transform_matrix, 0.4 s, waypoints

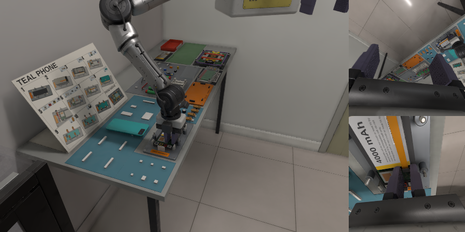R 320 -443 835, 0 0 -100, 57 82 0, 15. L 444 -66 1290, 0 0 -100, 0 -100 0, 94. Base. Camera 1007 -599 1413, -80 20 -56, 24 97 0
right matrix: -0.823 0.569 -0.001 0.320 0.569 0.823 -0.001 -0.443 0.001 -0.001 -1.000 0.835; gripper: 0.015
left matrix: 1.000 0.000 0.000 0.444 0.000 -1.000 0.000 -0.066 0.000 0.000 -1.000 1.290; gripper: 0.094
base: 0.000 0.000 0.000

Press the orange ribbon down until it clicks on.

right matrix: -0.823 0.569 -0.001 0.318 0.569 0.823 0.000 -0.440 0.001 -0.001 -1.000 0.844; gripper: 0.000
